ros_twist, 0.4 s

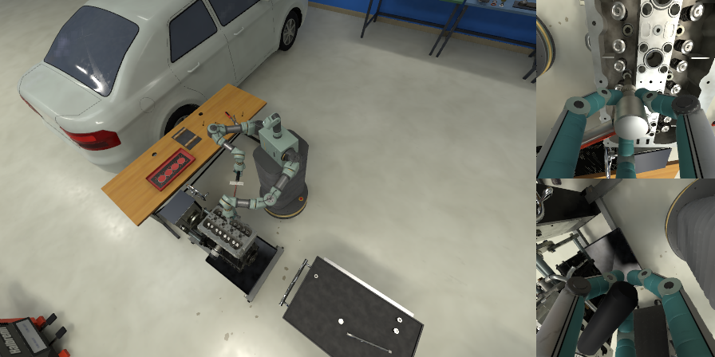R 379 -101 920, 23 -3 -97, -71 68 -19, 5, tips 0 -11 146, 9 5 147, -8 5 147. L 655 204 981, 17 5 -98, 67 73 15, 15, tips 0 21 146, 12 -5 145, -11 -6 145. Base. Camera 682 889 2515, -25 -43 -87, -78 62 -9

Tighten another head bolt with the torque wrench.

right_twist: {linear: {x: 0.000, y: -0.010, z: -0.008}, angular: {x: 0.03, y: 0.01, z: -0.01}}
right_gripper: {position: 0.001}
right_thumb: {thumb_x: 0.000, thumb_y: 0.002, thumb_z: 0.002}
right_index: {index_x: 0.000, index_y: 0.000, index_z: 0.000}
right_middle: {middle_x: 0.000, middle_y: 0.000, middle_z: 0.000}
left_twist: {linear: {x: 0.001, y: -0.011, z: 0.000}, angular: {x: 0.02, y: -0.02, z: 0.00}}
left_gripper: {position: 0.026}
left_thumb: {thumb_x: 0.000, thumb_y: 0.000, thumb_z: 0.000}
left_index: {index_x: 0.000, index_y: 0.000, index_z: 0.000}
left_middle: {middle_x: 0.000, middle_y: 0.000, middle_z: 0.000}
cmd_vel: {linear: {x: 0.000, y: 0.000}, angular: {z: 0.000}}
